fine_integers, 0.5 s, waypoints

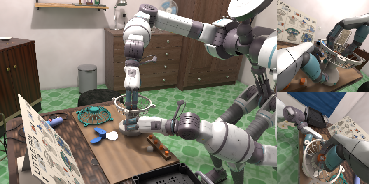R 806 4 858, -1 -1 -100, 58 81 -1, 32, tips 21 32 153, 33 85 155, 9 84 154. L 806 49 778, 3 -84 -55, -98 7 -17, 67, tips 21 -15 153, 30 -112 155, 7 -92 154. Base. Camera 1246 836 1338, -45 -80 -40, -88 47 5
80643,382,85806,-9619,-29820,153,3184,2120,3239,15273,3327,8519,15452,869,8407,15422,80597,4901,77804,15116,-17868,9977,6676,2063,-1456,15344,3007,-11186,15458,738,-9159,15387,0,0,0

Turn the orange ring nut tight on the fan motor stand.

80611,530,85611,-18526,-25375,118,1690,2226,3875,15164,3281,8330,15442,869,8185,15291,80600,4797,77444,15126,-17859,9923,6652,1941,-1413,15340,3028,-11174,15443,647,-9140,15428,5,2,0
